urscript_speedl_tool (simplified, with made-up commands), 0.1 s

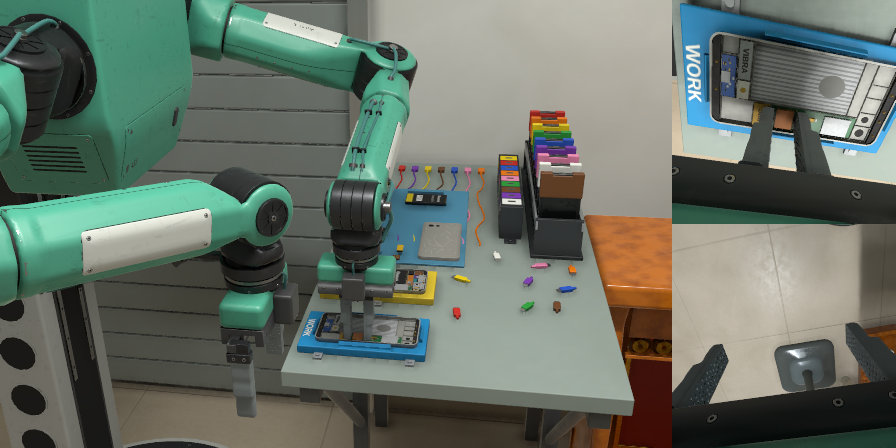R -101 518 732, 0 100 0, 18 0 98, 110. L 15 635 1003, 0 100 0, 98 0 -17, 20. Base. Camera 666, -1 41 91, 100 3 0

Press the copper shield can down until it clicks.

right: speedl(in_tool([0.000, 0.000, 0.000, 0.00, 0.00, 0.00]), a=5)
right: rq_move(0)
left: speedl(in_tool([0.000, 0.000, -0.050, 0.00, 0.00, 0.00]), a=5)
left: rq_move(210)
set_base([0.000, 0.000, 0.00])
